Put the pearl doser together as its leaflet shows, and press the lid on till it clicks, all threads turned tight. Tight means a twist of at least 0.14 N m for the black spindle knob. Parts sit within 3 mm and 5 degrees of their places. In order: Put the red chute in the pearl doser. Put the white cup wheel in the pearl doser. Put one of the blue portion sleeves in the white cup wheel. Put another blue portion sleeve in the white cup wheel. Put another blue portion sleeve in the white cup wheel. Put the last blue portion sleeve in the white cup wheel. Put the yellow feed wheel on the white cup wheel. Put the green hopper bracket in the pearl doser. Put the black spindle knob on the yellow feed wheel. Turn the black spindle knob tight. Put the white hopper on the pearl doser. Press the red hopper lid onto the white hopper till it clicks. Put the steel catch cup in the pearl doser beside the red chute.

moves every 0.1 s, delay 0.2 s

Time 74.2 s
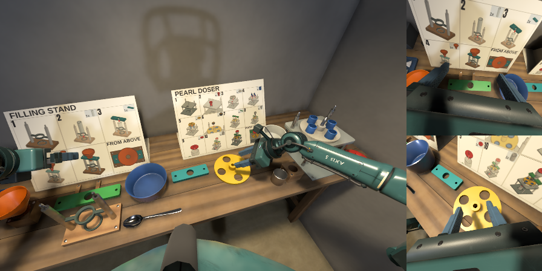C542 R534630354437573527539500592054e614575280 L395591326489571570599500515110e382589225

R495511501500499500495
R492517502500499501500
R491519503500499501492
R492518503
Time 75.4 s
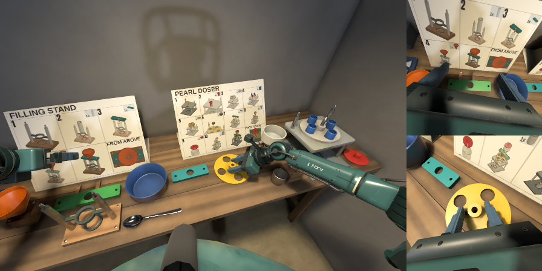C542 R529642356436572526537500593046e607582283 L395591326489571570599500515110e382589225

hold
hold
hold
hold
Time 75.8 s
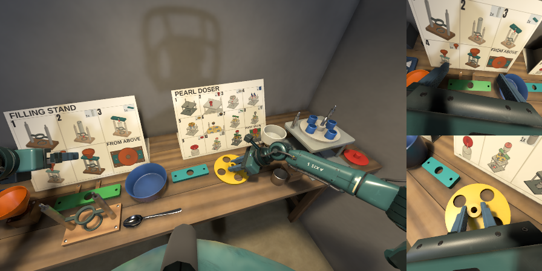C542 R529642356436572526537500593029e607582283 L395591326489571570599500515110e382589225

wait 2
R501492500
R503482499500502500500
R511470497500508500500
R520462494500514500500
R525457492500517500500
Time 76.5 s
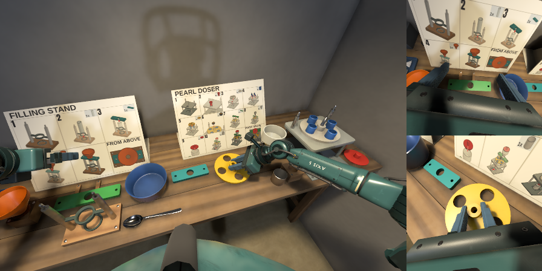C542 R529639356436572526538500592029e608580283 L395591326489571570599500515110e382589225

R526456491500518501500
R526456491500519501500
R527457491500519501500
R528458492499518500500
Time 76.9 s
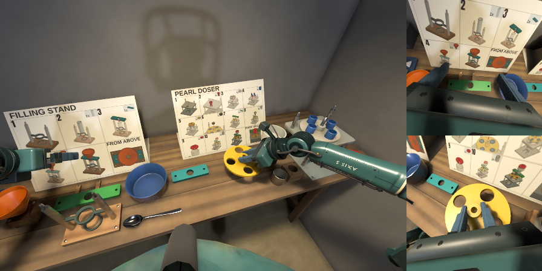C542 R539622353444572541559500581029e620570275 L395591326489571570599500515110e382589225

R529460493499518500500
R532464496500519500500
R535470499500519501500
R538476502500518501500
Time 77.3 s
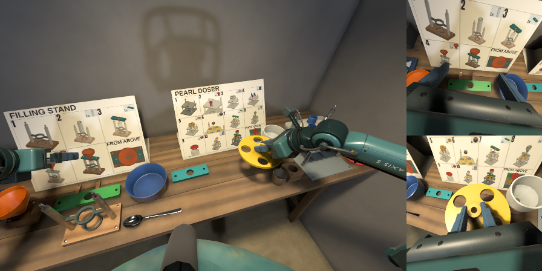C542 R551605350457572554578500562029e628559267 L395591326489571570599500515110e382589225

R541480504500518500500
R544485507500519500500
R547490510500519500500
R550495514500519500500
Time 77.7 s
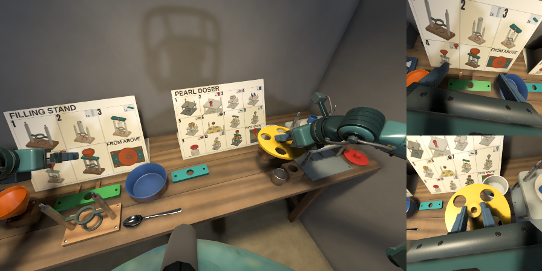C542 R567594350473572564592500539029e632549259 L395591326489571570599500515110e382589225

R550498516500519500500
R549499519500519500500
R547499521500519500500
R545499525500519500500
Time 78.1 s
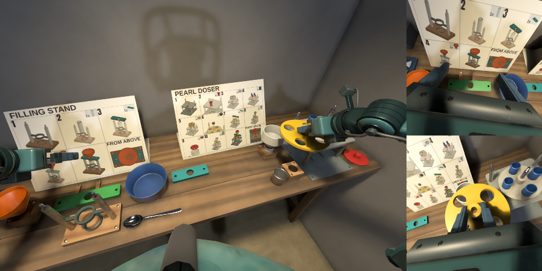C542 R587591356492572569599500512029e633545255 L395591326489571570599500515110e382589225

R543500528500519499500
R540500532500519499500e491517525
R537500534501518500500
R533499537501518500500
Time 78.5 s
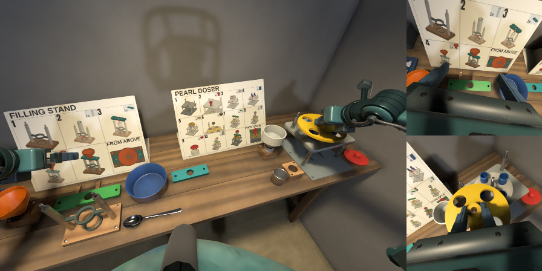C542 R607591366511573568599500484029e632550259 L395591326489571570599500515110e382589225

R529499537500518500500
R522498530500514499500
R514498520500509499500
R506499510
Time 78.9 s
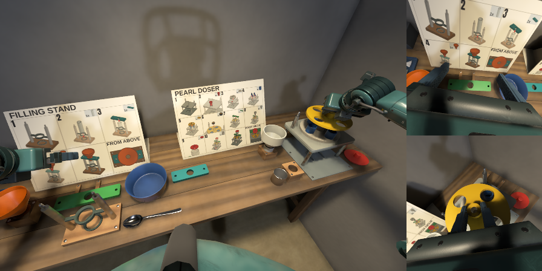C542 R621591381528573563591500459029e625557273 L395591326489571570599500515110e382589225

R501500504501501500500
hold
hold
hold
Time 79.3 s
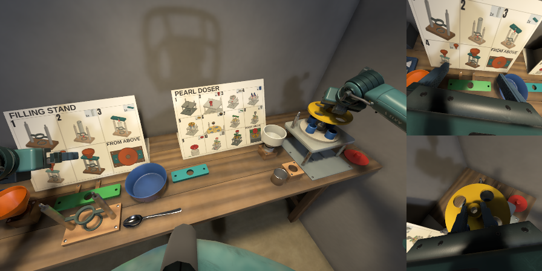C542 R625591386534572560587500452029e621559279 L395591326489571570599500515110e382589225

R500504499
R500509499499501499500
R500512499
R500512499
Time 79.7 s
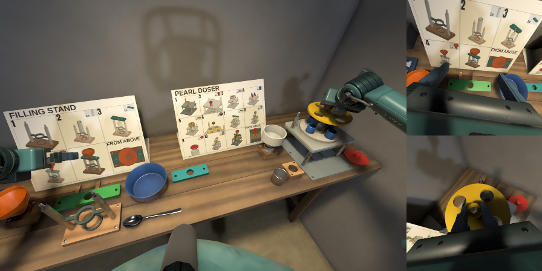C542 R625592386534572560587500451029e621559279 L395591326489571570599500515110e382589225

R500511499
R500511500
R500511500
R500512500
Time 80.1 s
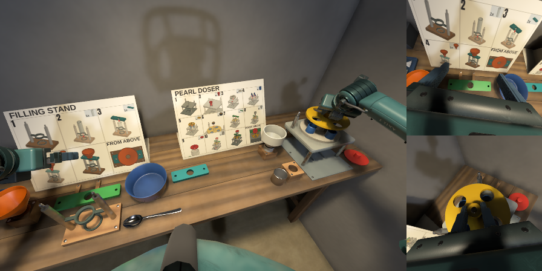C542 R625597386535572560587499451029e621560279 L395591326489571570599500515110e382589225

R500512499
R499512499
R500510499
R500509499
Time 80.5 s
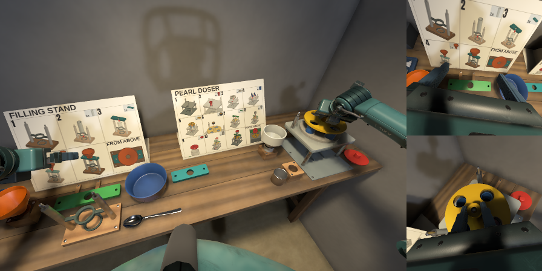C542 R625602386535572560587499451029e621562279 L395591326489571570599500515110e382589225

R500505499
R500502499
hold
hold
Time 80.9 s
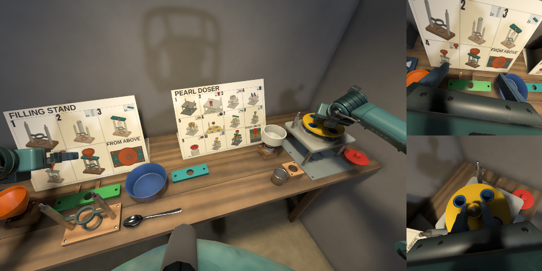C542 R625605386535572560587499451029e620563279 L395591326489571570599500515110e382589225

R500500499500500500513
hold
hold
hold
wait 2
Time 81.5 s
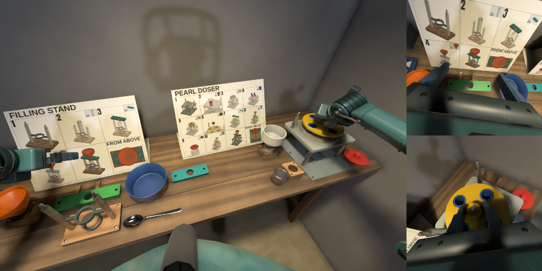C542 R625605386535572560587499451042e620563279 L395591326489571570599500515110e382589225

R498492498
R495483494
R487475490499497500500
R477474487499492499500
R467480486499487499500
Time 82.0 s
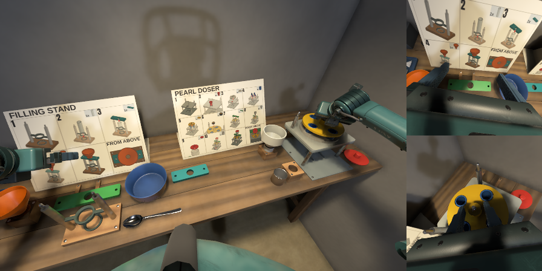C542 R624602384535572560587499451042e621562278 L395591326489571570599500515110e382589225

R460488487498483499500
R456493488498481499500
R455493489499481499500
R455493488499481499500
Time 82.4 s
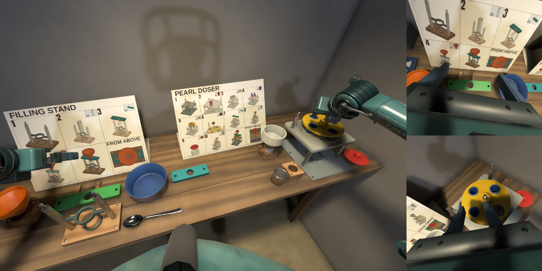C542 R611593379525573564594497466042e625558274 L395591326489571570599500515110e382589225

R455493488498481499500
R455493487498481499500
R455493487498480499500e500496502
R456493487498480499500
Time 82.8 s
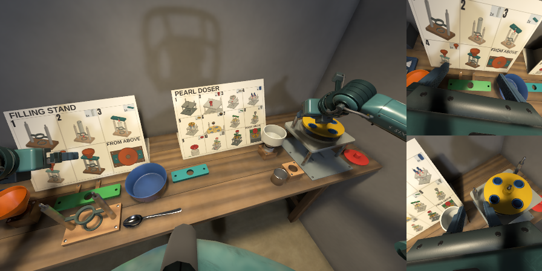C542 R593590374508574567600495493042e626557272 L395591326489571570599500515110e382589225

R456493487499481499500
R455493487499481499500
R455493487499481499500
R455494486498481499500
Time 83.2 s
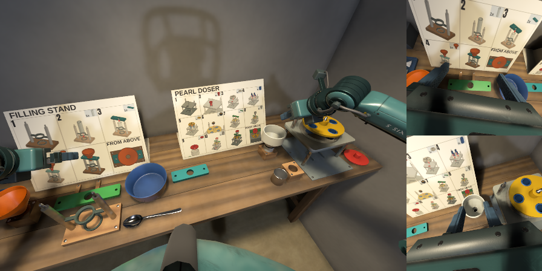C542 R574587368491575565597493522042e625557274 L395591326489571570599500515110e382589225

R456497486498480499500
R457499486498480499500
R457501486499481499500
R457504486499481499500
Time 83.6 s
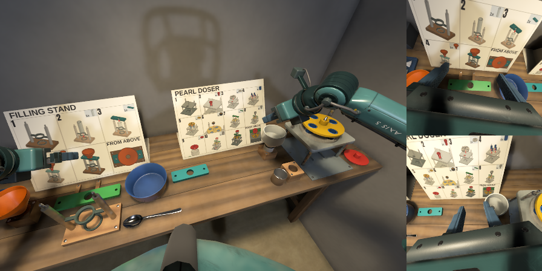C542 R555585363475577559587492548042e622558278 L395591326489571570599500515110e382589225

R458507486498481499500
R459509486498481499500
R459511486499481499500e484506516
R459514485499481499500
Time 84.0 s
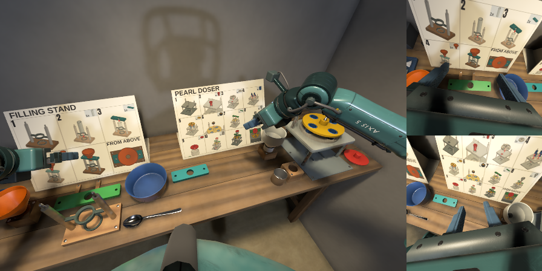C542 R537586356461579548570492571042e616562285 L395591326489571570599500515110e382589225

R460517485498481499500
R460518485498481499500
R460518485499481499500
R461518485499481498500
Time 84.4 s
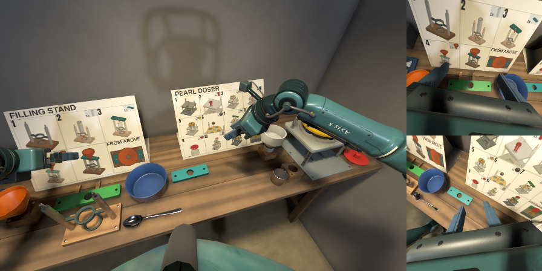C542 R520592350451580534548493588042e609565292 L395591326489571570599500515110e382589225

R461518485499481499500
R461517486499481499500
R461518485499481499500
R462518485498481499500
